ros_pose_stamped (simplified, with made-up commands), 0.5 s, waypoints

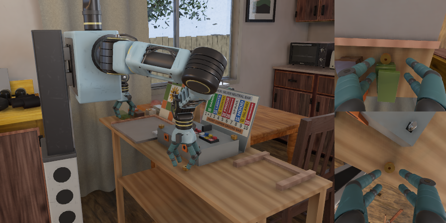R 303 -204 38, 0 0 -100, 61 -79 0, 36, tips 18 -26 131, 19 26 131, -19 26 131, -19 -27 131. L 293 532 36, 0 -1 -100, -99 -15 0, 64, tips 19 40 131, 19 -40 131, -19 -40 131, -19 39 131. Base. Camera -147 -1078 497, 39 88 -26, 91 -41 -2
right_pose: {position: {x: 0.3025, y: -0.2044, z: 0.0376}, orientation: {x: 0.946, y: 0.324, z: -0.002, w: 0.001}}
right_gripper: {position: 0.0359}
right_thumb: {thumb_x: 0.0182, thumb_y: -0.0261, thumb_z: 0.1310}
right_index: {index_x: 0.0186, index_y: 0.0260, index_z: 0.1314}
right_middle: {middle_x: -0.0186, middle_y: 0.0263, middle_z: 0.1308}
right_ring: {ring_x: -0.0186, ring_y: -0.0265, ring_z: 0.1313}
left_pose: {position: {x: 0.2933, y: 0.5323, z: 0.0360}, orientation: {x: 0.757, y: -0.653, z: 0.004, w: 0.002}}
left_gripper: {position: 0.0636}
left_thumb: {thumb_x: 0.0189, thumb_y: 0.0401, thumb_z: 0.1315}
left_index: {index_x: 0.0186, index_y: -0.0397, index_z: 0.1313}
left_middle: {middle_x: -0.0186, middle_y: -0.0399, middle_z: 0.1311}
left_ring: {ring_x: -0.0186, ring_y: 0.0395, ring_z: 0.1311}
base: {forward: 0.0000, left: 0.0000, turn_left: 0.000}

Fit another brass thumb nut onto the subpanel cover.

right_pose: {position: {x: 0.3030, y: -0.2006, z: 0.0217}, orientation: {x: 0.949, y: 0.315, z: -0.002, w: 0.002}}
right_gripper: {position: 0.0357}
right_index: {index_x: 0.0186, index_y: 0.0262, index_z: 0.1313}
right_middle: {middle_x: -0.0186, middle_y: 0.0265, middle_z: 0.1307}
right_ring: {ring_x: -0.0186, ring_y: -0.0266, ring_z: 0.1313}
left_pose: {position: {x: 0.3040, y: 0.5376, z: 0.0217}, orientation: {x: 0.749, y: -0.663, z: -0.001, w: 0.000}}
left_gripper: {position: 0.0644}
left_thumb: {thumb_x: 0.0189, thumb_y: 0.0403, thumb_z: 0.1315}
left_index: {index_x: 0.0186, index_y: -0.0405, index_z: 0.1311}
left_middle: {middle_x: -0.0186, middle_y: -0.0398, middle_z: 0.1312}
left_ring: {ring_x: -0.0186, ring_y: 0.0398, ring_z: 0.1311}
base: {forward: -0.0001, left: -0.0001, turn_left: 0.000}
